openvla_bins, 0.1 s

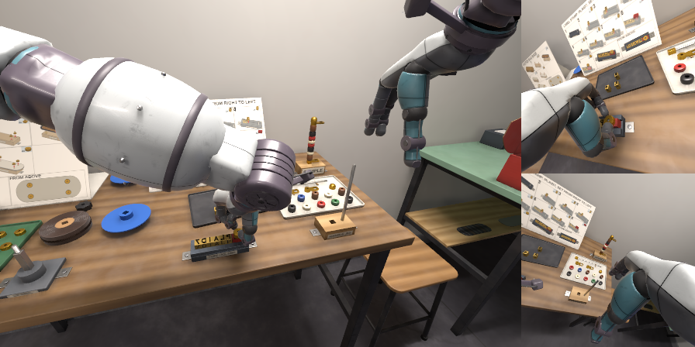R 231 -60 406, 0 88 48, 3 -48 88, 119, tips 21 -14 152, 30 130 154, 6 130 155. L -58 140 536, -4 86 50, 64 41 -65, 7, tips 24 -37 133, 27 -75 135, 9 -54 87. Camera 424, 0 -88 -48

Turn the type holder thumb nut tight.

128 128 128 128 128 128 255 128 128 128 128 128 128 128 128 128 129 128 129 127 164 148 0 128 128 128 128 129 128 128 128 126
